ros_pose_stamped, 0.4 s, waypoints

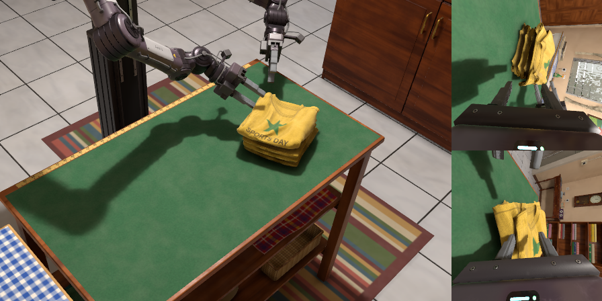R 454 100 107, 76 46 -47, 44 18 88, 49. L 397 237 103, 59 -66 -47, 31 -35 88, 61. Base. Camera 1280 -913 1121, -49 53 -69, 70 72 6
right_pose: {position: {x: 0.4541, y: 0.1002, z: 0.1073}, orientation: {x: 0.448, y: 0.729, z: 0.459, w: 0.237}}
right_gripper: {position: 0.0490}
left_pose: {position: {x: 0.3972, y: 0.2370, z: 0.1030}, orientation: {x: 0.799, y: 0.308, z: 0.185, w: 0.482}}
left_gripper: {position: 0.0613}
base: {forward: 0.0000, left: 0.0000, turn_left: 0.000}

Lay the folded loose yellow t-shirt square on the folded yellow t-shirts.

right_pose: {position: {x: 0.5071, y: 0.1220, z: 0.1029}, orientation: {x: 0.448, y: 0.728, z: 0.462, w: 0.238}}
left_pose: {position: {x: 0.3971, y: 0.2370, z: 0.1030}, orientation: {x: 0.799, y: 0.308, z: 0.185, w: 0.482}}
base: {forward: 0.0002, left: -0.0001, turn_left: 0.000}
